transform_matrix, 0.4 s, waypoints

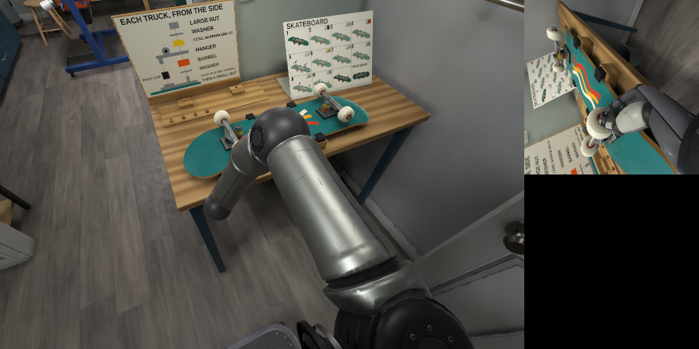R 587 -190 101, 88 -38 27, 2 -55 -84, 2, tips 12 28 104, 14 49 105, 6 37 59, -8 34 52. Base. Head -25 52. Camera 120 -32 635, 56 -26 -79, -42 -91 0
matrix: -0.470 0.024 0.882 0.587 -0.746 -0.545 -0.383 -0.190 0.472 -0.838 0.274 0.101; gripper: 0.002; thumb: 0.012 0.028 0.104; index: 0.014 0.049 0.105; middle: 0.006 0.037 0.059; ring: -0.008 0.034 0.052
base: 0.000 0.000 0.000
head: -0.435 0.906

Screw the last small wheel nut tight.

matrix: -0.461 -0.001 0.888 0.586 -0.878 0.148 -0.455 -0.187 -0.131 -0.989 -0.070 0.103; gripper: 0.000; thumb: 0.014 0.041 0.101; index: 0.015 0.038 0.101; middle: 0.006 0.037 0.055; ring: -0.008 0.034 0.049
base: -0.001 0.000 0.000
